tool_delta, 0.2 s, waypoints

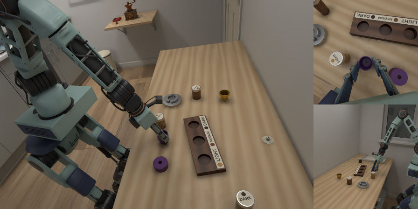R -98 581 544, 29 94 17, 50 0 -86, 47. Base. Camera 630, -12 61 78, 98 20 0

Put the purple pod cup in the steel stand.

R506500484500500500492 B500500500
